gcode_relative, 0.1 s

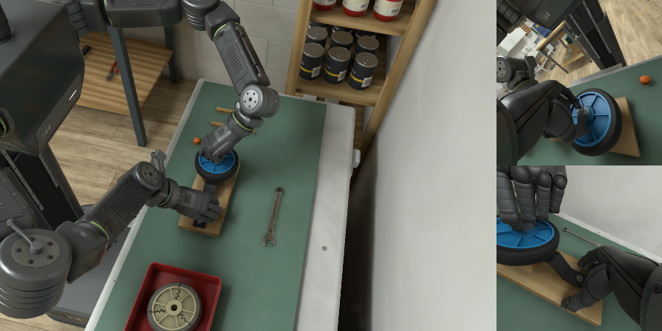R 454 -53 47, 1 37 -93, 100 -1 1, 65, tips 13 1 105, 18 78 105, 4 78 105, -10 79 102, -23 80 90. L 467 54 100, 0 0 -100, 85 53 0, 3, tips 15 -28 90, 16 -49 92, 6 -37 53, -9 -35 48, -18 -35 43. Base. Camera 636 -547 886, -9 60 -79, 98 21 5

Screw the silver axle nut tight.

T1 G91 G1 X0.0 Y0.0 Z0.0 A0.0 B0.0 C0.0 S64.9
T2 G91 G1 X0.4 Y-0.2 Z-0.3 A-0.1 B-0.1 C0.5 S0.0
T2 M100 (thumb) -0.1 3.6 3.3
T2 M100 (index) -0.8 -4.0 3.2
